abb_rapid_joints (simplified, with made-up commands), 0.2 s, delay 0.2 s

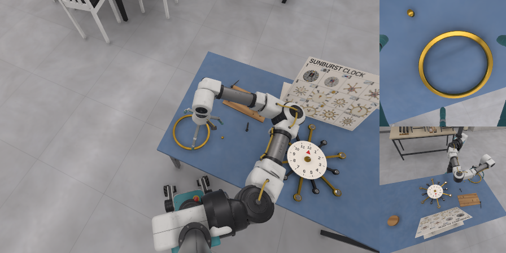R joints 87 49 -75 116 -93 100 157, 445 -143 870, 0 -1 -100, 3 100 -1, 175, tips 0 -122 184, 105 61 183, -105 61 183. Torso joints 258. Base. Camera 138 -20 1755, 35 -8 -93, -22 -98 0
MoveAbsJ [86.9,48.6,-74.8,115.7,-93.0,100.4,157.4], v10, fine, tool0;
g_MoveTo 174.9;
Set_thumb [0.0,-122.4,183.8];
Set_index [105.0,61.0,183.5];
Set_middle [-105.2,60.9,183.5];
Set_torso [257.6];
Set_base [0.0,0.0,0.0];

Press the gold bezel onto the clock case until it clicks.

MoveAbsJ [86.3,41.5,-75.8,112.0,-94.8,99.6,158.7], v150, fine, tool0;
Set_thumb [0.0,-122.3,183.9];
Set_index [104.6,60.5,183.5];
Set_middle [-105.4,61.1,183.3];
